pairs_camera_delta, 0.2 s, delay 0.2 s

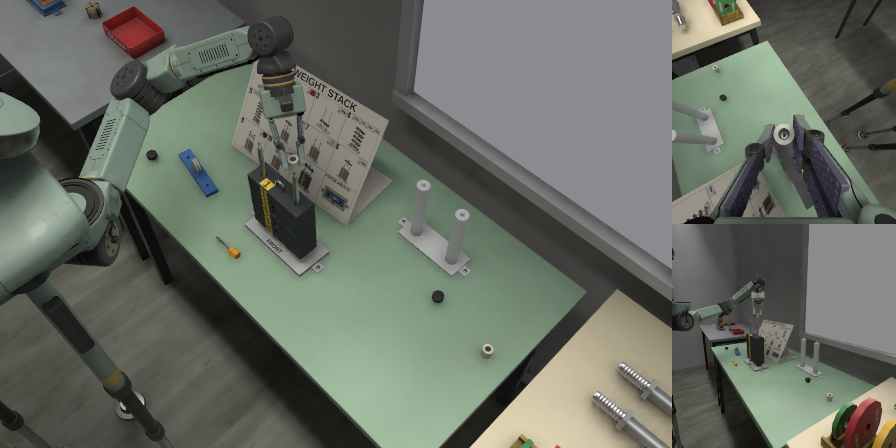R -90 -137 1388, 15 92 37, -97 20 -13, 22. Base. Camera 1418, -1 -57 -82

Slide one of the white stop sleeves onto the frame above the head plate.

position x=+1 y=+9 z=+9 rotation rx=+0.0 ry=+0.1 rz=+0.2 grip=-22 | base forward=+0 left=+0 turn_left=+0.0
